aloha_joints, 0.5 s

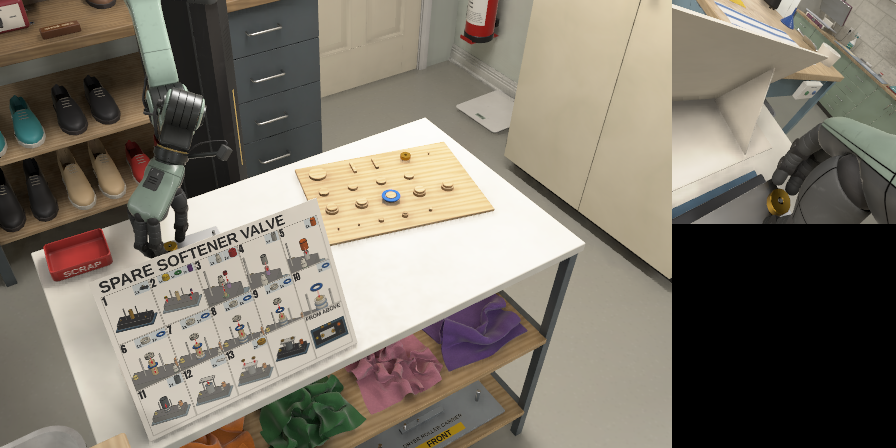R joints -32 32 94 -28 -98 41, 665 272 154, 0 2 -100, 94 -33 0, 34, tips 20 30 149, 31 82 150, 8 83 150, -13 48 79. Torso joints 631. Base. Camera 1536 791 1042, -73 -16 -66, -20 98 -1
[-0.561, 0.551, 1.633, -0.485, -1.719, 0.717, 0.29, 0.020, 0.030, 0.149, 0.031, 0.082, 0.150, 0.008, 0.083, 0.150, -0.013, 0.048, 0.079, 0.631, 0.000, 0.000, 0.000]

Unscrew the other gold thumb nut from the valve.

[-0.590, 0.585, 1.569, -0.572, -1.773, 0.847, 0.05, 0.020, 0.038, 0.149, 0.030, 0.074, 0.149, 0.008, 0.074, 0.148, -0.013, 0.048, 0.079, 0.631, 0.000, 0.000, 0.000]
